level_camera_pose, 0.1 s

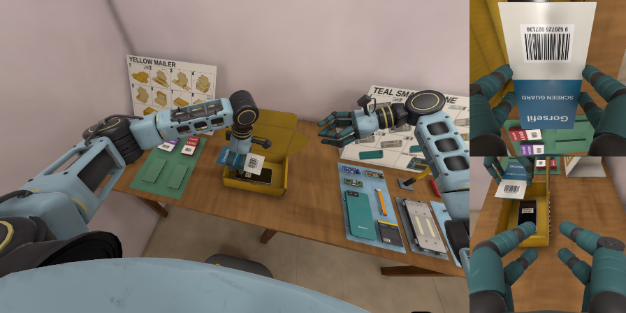R 287 409 379, -79 58 18, 22 0 97, 25, tips 18 -21 131, 19 21 131, -19 21 131, -19 -20 131. L 18 503 339, -1 100 -1, -32 -1 -95, 74, tips 19 45 131, 19 -46 131, -19 -45 131, -19 45 131. Base. Head 12 55. Camera 628, 0 82 57, 100 0 0
R572602345421558518522500597025t500500500i500500500m500500500r500500500 L505626335499600499468499405074t500500500i500500500m500500500r500500500 B500500500 E500500

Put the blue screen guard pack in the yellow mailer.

R572602345420558518522500597026 L518632336500600500479500402059t500485499i500524498m500524498r500477498
